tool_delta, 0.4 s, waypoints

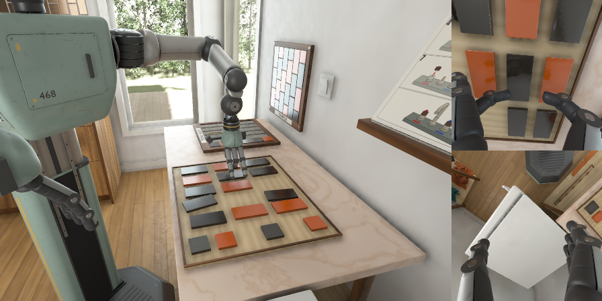R -238 231 213, 0 100 0, 50 0 87, 126, tips 0 -75 145, 23 74 147, 0 74 147, -23 74 147. L 20 470 844, 0 100 -1, -25 1 97, 47, tips 0 33 129, 23 -99 132, 0 -31 130, -23 -102 129. Base. Camera 520, 0 44 90, 100 0 0

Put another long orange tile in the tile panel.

R500499500500500500500 L501413519499500500500t500500500i500496496m500500500r500500500 B500500500
